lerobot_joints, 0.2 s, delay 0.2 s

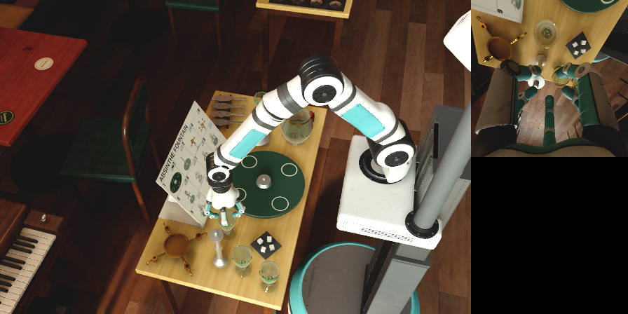R joints -21 34 109 1 37 -122, 526 180 277, -2 0 -100, -79 61 1, 50, tips 0 -36 146, 30 -9 145, 19 25 145, -19 26 145, -30 -9 145. Torso joints 853. Base. Camera 204 952 1609, 21 -59 -78, -96 -27 -5
{"j1.pos": -20.8, "j2.pos": 34.0, "j3.pos": 109.4, "j4.pos": 0.7, "j5.pos": 37.5, "j6.pos": -122.3, "grip.pos": 32, "thumb_x.pos": 0.0, "thumb_y.pos": -35.6, "thumb_z.pos": 145.7, "index_x.pos": 29.9, "index_y.pos": -9.3, "index_z.pos": 145.0, "middle_x.pos": 18.6, "middle_y.pos": 25.4, "middle_z.pos": 145.0, "ring_x.pos": -18.6, "ring_y.pos": 25.7, "ring_z.pos": 145.0, "little_x.pos": -29.9, "little_y.pos": -9.3, "little_z.pos": 145.0, "t1.pos": 853.2, "forward.pos": 0.0, "left.pos": 0.0, "turn_left.pos": 0.0}

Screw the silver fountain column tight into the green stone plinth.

{"j1.pos": -25.3, "j2.pos": 41.4, "j3.pos": 101.5, "j4.pos": 0.2, "j5.pos": 37.2, "j6.pos": -121.7, "grip.pos": 38, "thumb_x.pos": 0.0, "thumb_y.pos": -37.9, "thumb_z.pos": 147.3, "index_x.pos": 36.2, "index_y.pos": -12.2, "index_z.pos": 147.0, "middle_x.pos": 22.7, "middle_y.pos": 30.4, "middle_z.pos": 147.0, "ring_x.pos": -22.7, "ring_y.pos": 30.6, "ring_z.pos": 147.0, "little_x.pos": -36.2, "little_y.pos": -12.2, "little_z.pos": 147.0, "t1.pos": 853.2, "forward.pos": -0.2, "left.pos": -0.2, "turn_left.pos": 0.0}
